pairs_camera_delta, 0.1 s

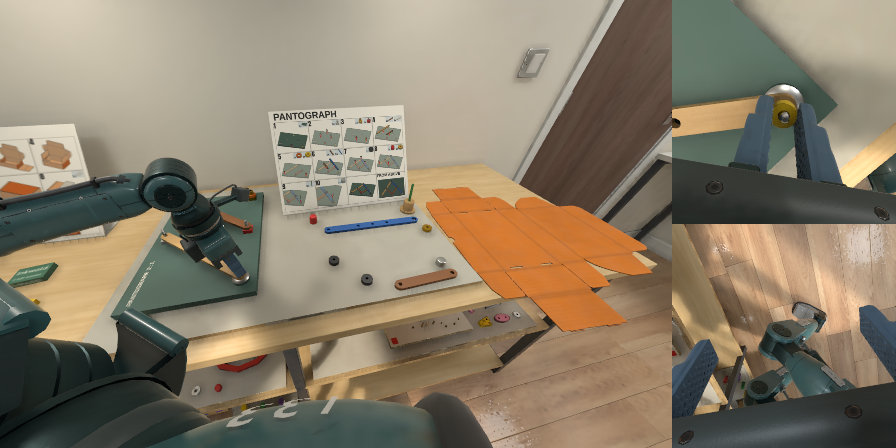R 482 282 152, 0 78 63, 17 62 -77, 110. L -206 90 465, 13 70 70, 67 46 -58, 18. Base. Camera 427, 0 -78 -63

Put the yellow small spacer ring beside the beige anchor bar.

R: position x=+0 y=+0 z=+0 | L: position x=+1 y=+0 z=+1 rotation rx=+0.2 ry=-0.2 rz=+0.1 grip=-8 | base forward=+0 left=+0 turn_left=+0.0
